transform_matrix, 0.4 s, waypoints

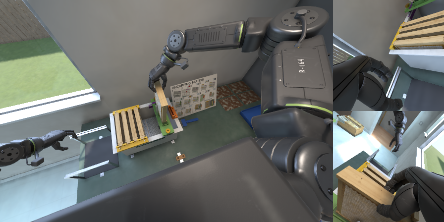R 481 -112 483, -10 -1 -99, 0 100 -1, 24, tips 14 21 104, 19 58 105, 6 58 105, -8 36 47, -18 35 43. L 424 360 335, 0 0 -100, -82 58 0, 42, tips 13 -12 104, 20 -67 106, 5 -67 105, -8 -33 56, -18 -33 50. Base. Head -19 57. Camera 121 -22 865, 51 -18 -84, -33 -94 0
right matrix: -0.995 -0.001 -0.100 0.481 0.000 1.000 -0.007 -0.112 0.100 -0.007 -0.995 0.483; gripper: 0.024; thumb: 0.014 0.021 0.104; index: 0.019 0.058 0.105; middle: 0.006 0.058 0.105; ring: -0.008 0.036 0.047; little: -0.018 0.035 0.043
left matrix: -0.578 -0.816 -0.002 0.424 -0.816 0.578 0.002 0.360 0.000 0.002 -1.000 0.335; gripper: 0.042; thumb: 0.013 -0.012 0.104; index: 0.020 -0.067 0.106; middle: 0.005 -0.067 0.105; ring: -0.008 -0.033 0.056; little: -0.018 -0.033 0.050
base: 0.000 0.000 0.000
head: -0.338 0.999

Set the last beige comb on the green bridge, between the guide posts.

right matrix: -0.995 -0.001 -0.100 0.481 0.000 1.000 -0.007 -0.111 0.100 -0.007 -0.995 0.483; gripper: 0.010; thumb: 0.015 0.047 0.094; index: 0.019 0.047 0.102; middle: 0.005 0.043 0.098; ring: -0.008 0.035 0.048; little: -0.018 0.034 0.044
left matrix: -0.577 -0.817 -0.003 0.424 -0.817 0.577 -0.004 0.360 0.005 0.000 -1.000 0.336; middle: 0.005 -0.067 0.106
head: -0.336 0.999
